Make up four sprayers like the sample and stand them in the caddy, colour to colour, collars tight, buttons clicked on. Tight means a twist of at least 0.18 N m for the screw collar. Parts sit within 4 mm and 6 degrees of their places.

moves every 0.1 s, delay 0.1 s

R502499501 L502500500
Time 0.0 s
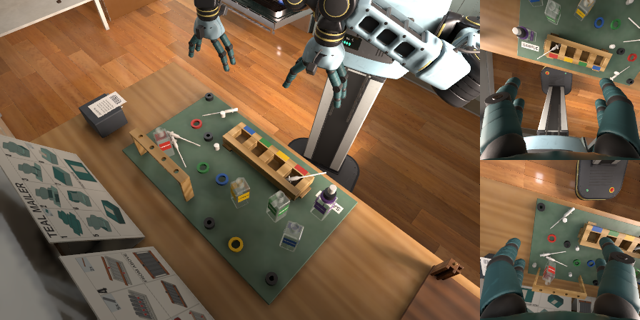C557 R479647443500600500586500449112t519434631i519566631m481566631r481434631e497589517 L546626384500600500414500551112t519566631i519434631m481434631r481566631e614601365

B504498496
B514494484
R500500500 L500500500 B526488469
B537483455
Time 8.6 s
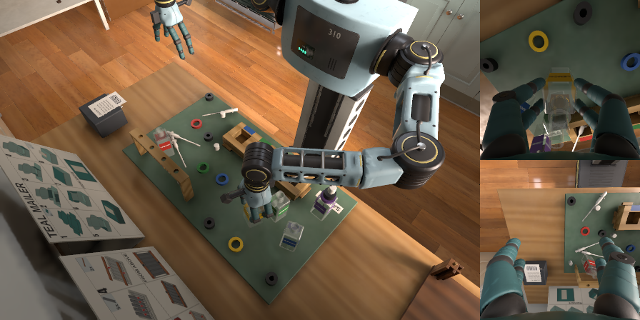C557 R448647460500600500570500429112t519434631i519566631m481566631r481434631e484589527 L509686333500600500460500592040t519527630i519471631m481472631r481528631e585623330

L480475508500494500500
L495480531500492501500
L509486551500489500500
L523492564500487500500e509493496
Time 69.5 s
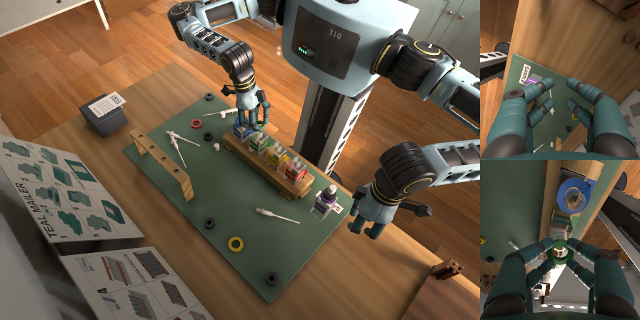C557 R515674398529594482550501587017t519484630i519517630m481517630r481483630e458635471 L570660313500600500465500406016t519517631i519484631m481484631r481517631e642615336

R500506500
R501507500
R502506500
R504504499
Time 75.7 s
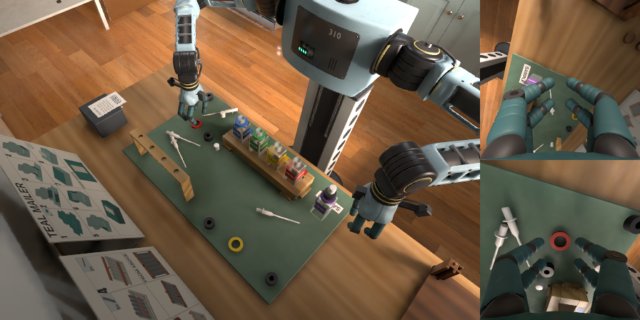C557 R461700431500600499550501587044t519470631i519530631m481530631r481470631e462629506 L570660313500600500465500406016t519517631i519484631m481484631r481517631e642615336

R500527501
R500522501
R501516501
R501509501
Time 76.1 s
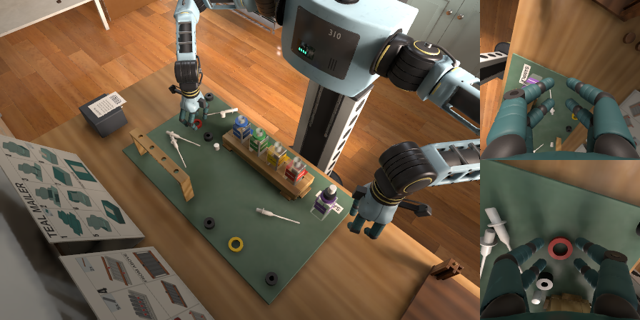C557 R461707431500600500550499587044t519470631i519530631m481530631r481470631e462631504 L570660313500600500465500406016t519517631i519484631m481484631r481517631e642615336

hold
hold
Rt500506500i500494500m500494500r500505500
Rt500512500i500488500m500488500r500512500
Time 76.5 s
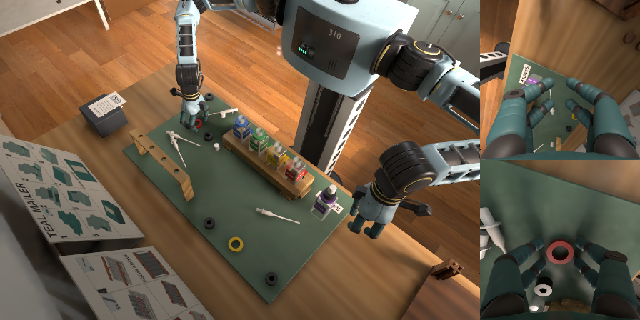C557 R461710431500600500550500587044t519470631i519530631m481530631r481470631e462632504 L570659313500600500465500406016t519517631i519484631m481484631r481517631e642615336

Rt500512500i500488500m500488500
Rt500511500i500492500m500489500r500511500
R500501501t500506500i500497500m500495500r500504500
Rt500502499i500495498m500497499r500503499
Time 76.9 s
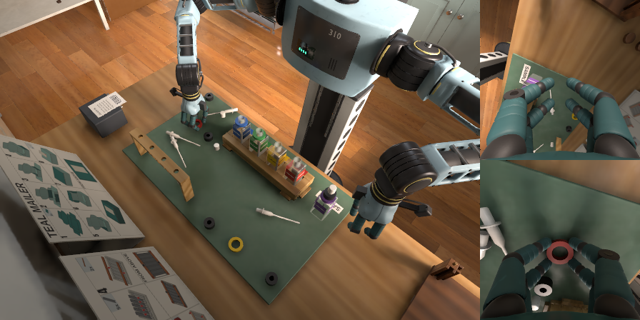C557 R461710431500600500550500587022t519482632i519520632m481519632r481481631e462632504 L570660313500600500465500406016t519517631i519484631m481484631r481517631e642615336

Rt500504497i500490496m500492496r500506497
Rt500507497i500485495m500486495r500511496
Rm500487495r500511496
Rt499507498i500489497
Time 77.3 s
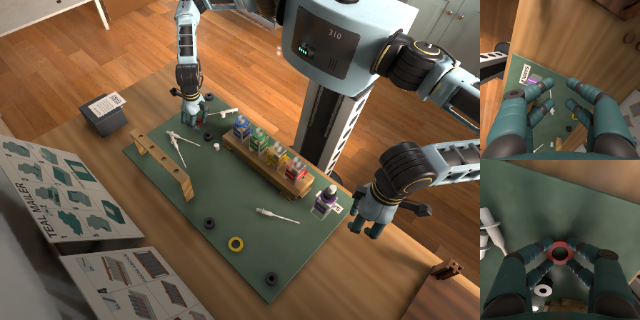C557 R461710431500600500550500587018t519483630i519517630m481517630r481482630e462632504 L570660313500600500465500406016t519517631i519484631m481484631r481517631e642615336

R501498501i500490497
R501490501
R502479499m500490496
R507462495499500499500
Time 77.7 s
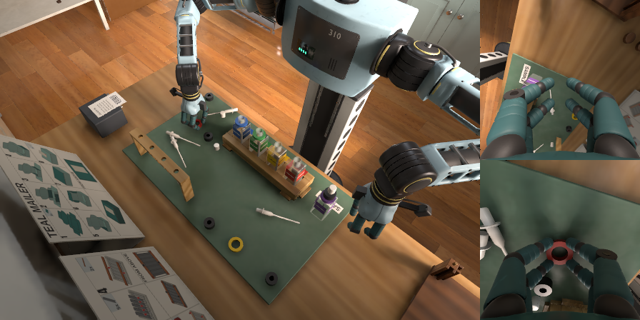C557 R461709431500600500550500587018t519483630i519516631m481517630r481482630e462631505 L570660313500600500465500406016t519517631i519484631m481484631r481517631e642615336

R514449490498500498500
R526442482498500496500
R536442474497500495500
R545447466497500494500
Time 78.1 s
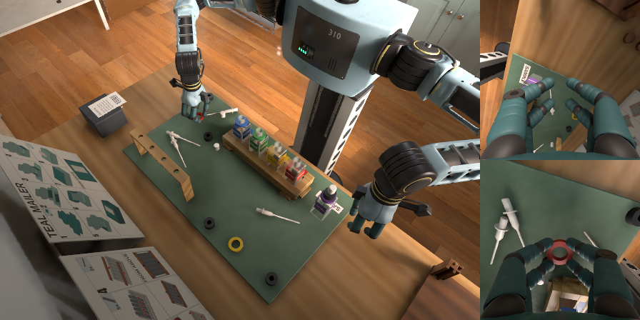C557 R466693427502600498550501587018t519483630i519516631m481517630r481482630e461628503 L570659313500600500465500406016t519517631i519484631m481484631r481517631e642615336

R552453461497500493500
R557460458497500493500e488500450
R560466457497500492500e490500445
R561470455496500492500
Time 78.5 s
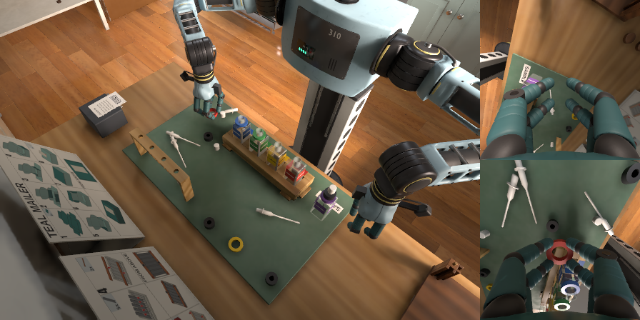C557 R482679415508600495550500586018t519483630i519516631m481517630r481482630e457628490 L570660313500600500465500406016t519517631i519484631m481484631r481517631e642615336

R562474454496500492500
R564478453495500492500
R565482453495500492500
R565486453495500492500
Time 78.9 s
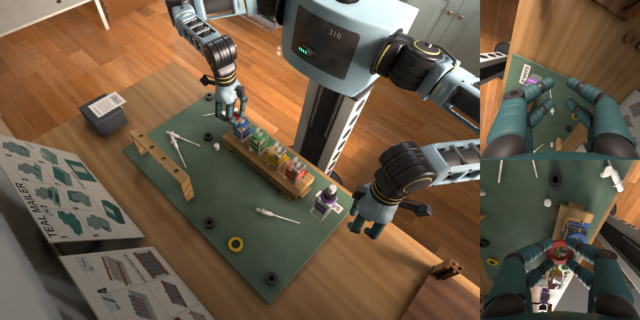C557 R501671400516598491550500586018t519483630i519516631m481517630r481482630e457629469 L570660313500600500465500406016t519517631i519484631m481484631r481517631e642615336

R566489452495500492500
R566493452495500493500
R566497452495500493500
R563503454496500494500
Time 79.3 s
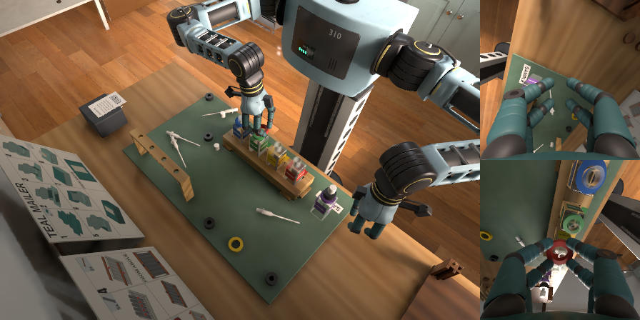C557 R522667385523596487550499586018t519483630i519516631m481517630r481482630e464630449 L570660313500600500465500406016t519517631i519484631m481484631r481517631e642615336

R558509458496500495500
R546515468497501496500
R532519479497501497500
R518515489
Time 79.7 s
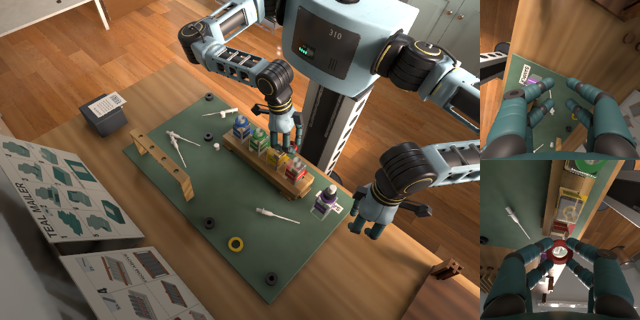C557 R539670372528595485550499587018t519483630i519516631m481517630r481482630e473632435 L570660313500600500465500406016t519517631i519484631m481484631r481517631e642615336

hold
hold
hold
hold
